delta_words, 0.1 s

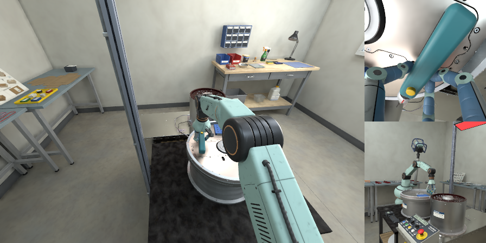R 103 557 612, 1 99 12, -100 0 9, 24, tips 0 -30 146, 6 13 140, -6 13 140. Base. Head -8 36. Camera 747, 0 58 81, 100 0 0

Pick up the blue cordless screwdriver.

R up 21 tipaway 0 close 15t500534482i494476490m506476490 B500500500
